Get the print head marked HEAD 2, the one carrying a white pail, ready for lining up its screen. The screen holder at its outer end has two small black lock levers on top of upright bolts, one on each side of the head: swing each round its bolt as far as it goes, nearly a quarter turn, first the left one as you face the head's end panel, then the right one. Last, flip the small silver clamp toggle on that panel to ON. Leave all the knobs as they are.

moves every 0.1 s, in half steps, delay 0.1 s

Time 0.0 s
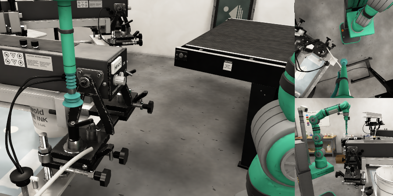C525 R471553357500600500550500414040e560509343

hold
R503506511501496501500
R506518530501490504500
R511532550504484507500
R517542567507478510500
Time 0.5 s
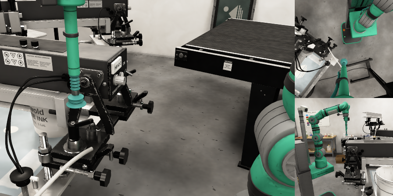C525 R472556362498600501555502416040e562509342

R518548577508476512500
R518552583508474512500
R518552583508472512500
R519552584510472513500
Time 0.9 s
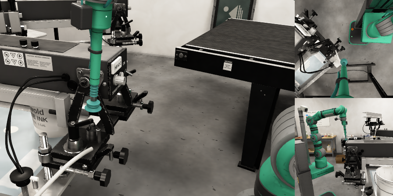C525 R476568379489599503570510429040e569510338

R518552583510474513500
R516552581511474512500
R504552574510478510500
R484550562507482507500
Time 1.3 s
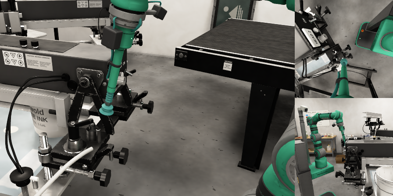C525 R479580397478597505581521445040e570511332

R463544543506490503500
R448534521504496502500
R455522496
R474510472
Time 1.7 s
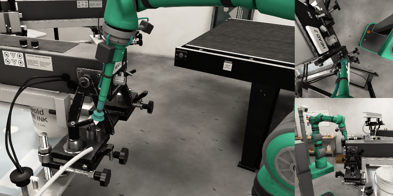C525 R471589405476597506584524451040e563510337

R487502460
R487500457
R483500459
R476500460
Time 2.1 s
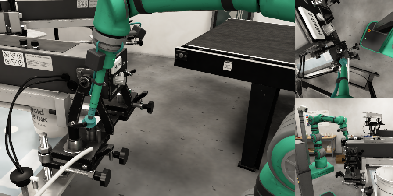C525 R467589397475597507584525451040e565510337

R470500465
R464498474
R465498483
R471500489
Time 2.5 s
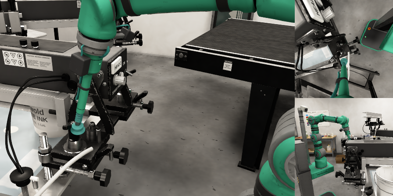C525 R461589391475597507584525451040e564510339

R478498494
hold
hold
hold
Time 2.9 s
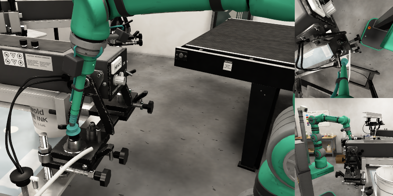C525 R459590390475597506584525451040e562510340

R513494493
R540492490501498504500
R574492496501500504500
R593490508501500504500
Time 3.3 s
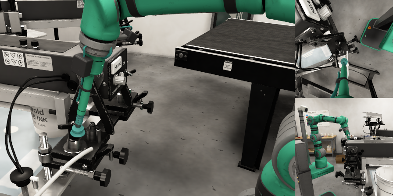C525 R465589389473596507583527451040e567510337

R590492528
R578494545501500501500
R562496562501500501500
R550496579501500501500
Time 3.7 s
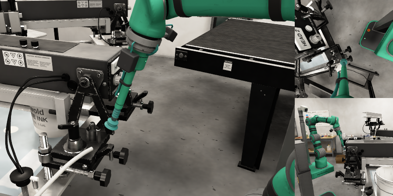C525 R484587397469595507582530452040e576513325

R539500593501500501500
R530500598503502503500
R526500603503502503500
R527500604504500504500
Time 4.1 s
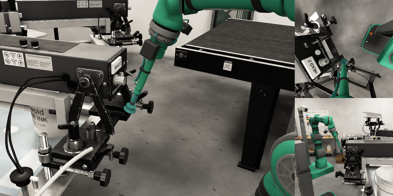C525 R492587417466594507581533452040e566511326

R527500604504500504500
R527498604504502504500
R526500603504502504500
R527500601
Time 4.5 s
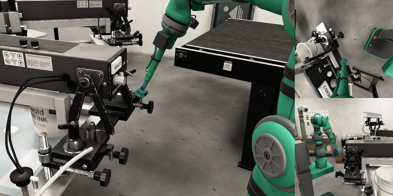C525 R498587441462592508580537452040e556509341

R520500600504502504500
R506502596504502504500
R485502583504500504500
R461506567
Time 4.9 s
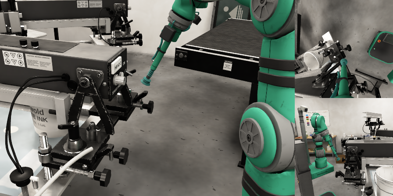C525 R500588463460591509578540452040e552511359

R448508550
R440508535
R454504530
R481502532
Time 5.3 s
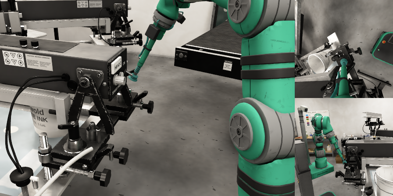C525 R489590473459591510579540453040e547514372

R500500538
R507500543
R506500547
R500500547
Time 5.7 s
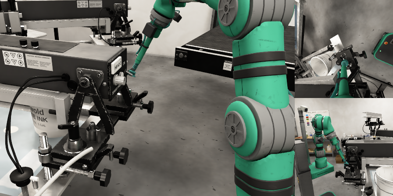C525 R488590481459591510578541453040e545517380

R490498545
R482498539
R478498529
R477498519
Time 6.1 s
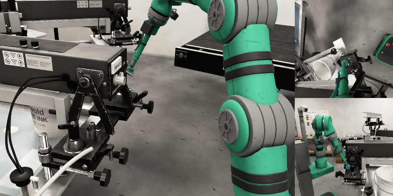C525 R486590490459591510578541453040e543521389

R481496512
R483490511
R484490509
hold
R483490508
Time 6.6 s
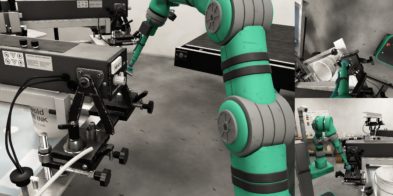C525 R485591491459591510578541453040e542523392

R493488504
R514486498
R539488483
R565494461499502501500
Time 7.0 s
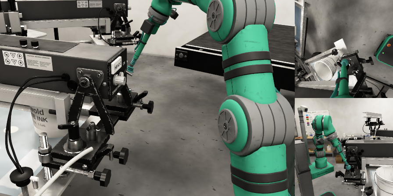C525 R487589491459590511578541453040e543522390

R571490441500502503500
R562490422501500501500
R539492411501498501500
R515492403
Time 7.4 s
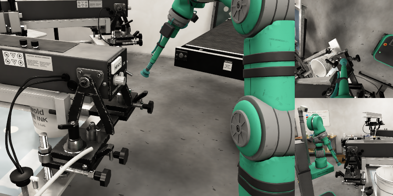C525 R501588477456589512577544453040e550515376

R494494404499500501500
R477494406
R468492417
R462488434499498501500
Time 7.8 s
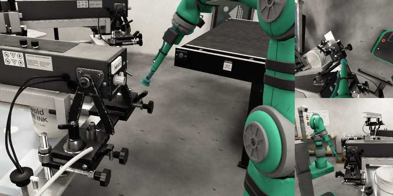C525 R500587457455588513576545453040e553510355

R462482451
R466476467
R476472481
R489470491
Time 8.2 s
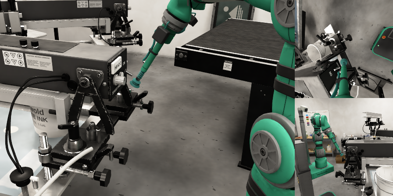C525 R492583447454588512576546454040e555510346

R496470498
R499470499
R497468500
R497468500
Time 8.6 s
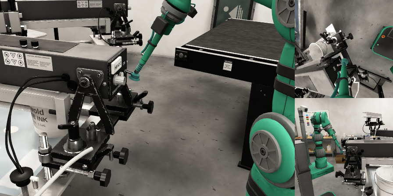C525 R492577446454588512576546453040e555509345

R497478500
hold
R497496500
R497498500
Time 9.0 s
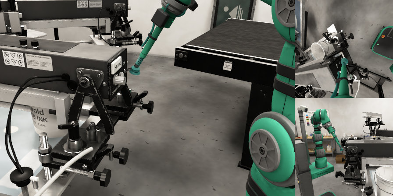C525 R492573446454588512576545454040e555509346

hold
R510500496
R530502491
R554500484499500493500
R571490479496500482500
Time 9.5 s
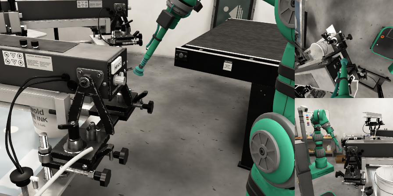C525 R496574445455588511576545453040e555509344

R578482478492500471500
R578476478491500467500
R568478482490502469500
R554480484492500474500
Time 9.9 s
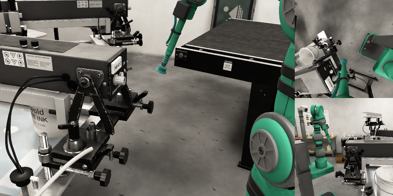C525 R513569441473596507583527452040e556509342

R534486490495500483500
R514494495497500491500
hold
hold
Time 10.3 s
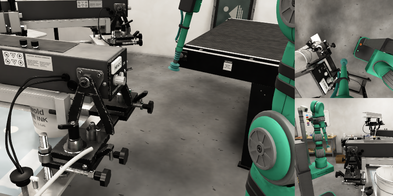C525 R520567439483598505585517451040e555509344

hold
hold
hold
R499498499
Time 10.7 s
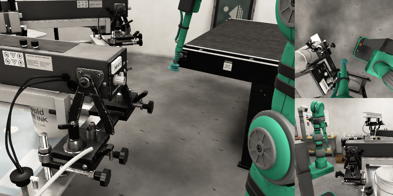C525 R520567439483598504585517451040e555509344

hold
hold
hold
hold
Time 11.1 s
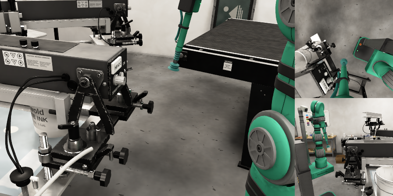C525 R520567439483598504585517451040e555509344

done
